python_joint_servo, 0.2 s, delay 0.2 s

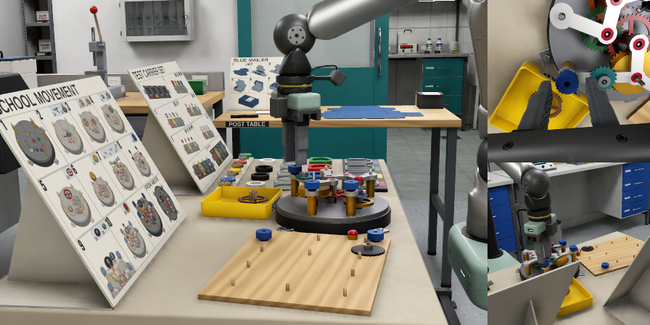R joints -62 14 -50 104 12 67 157, 462 148 106, 0 0 -100, -51 86 0, 34. Torso joints 385. Base. Camera 410 1383 337, 12 -97 -19, -99 -12 -2
arm.servo_j([-1.081, 0.251, -0.868, 1.823, 0.210, 1.161, 2.747])
arm.gripper.move(0.034)
torso.move(0.385)
base.move(0.000, 0.000, 0.000)

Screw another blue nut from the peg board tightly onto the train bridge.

arm.servo_j([-1.065, 0.176, -0.706, 1.814, 0.124, 1.196, 2.138])
